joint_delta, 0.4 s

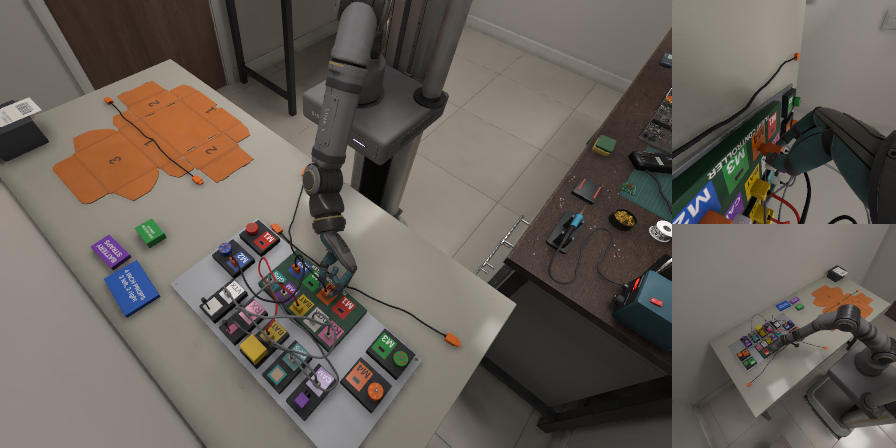R joints -37 46 -8 103 -43 -34 -30, 519 325 51, 72 11 -69, -14 99 2, 6, tips 16 26 104, 13 50 106, 5 38 53. Torso joints 578. Base. Camera 748 511 696, -45 -36 -82, -67 74 5

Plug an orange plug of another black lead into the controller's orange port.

R497511497502531484484494t500512496i502487496m500500500 B500500500
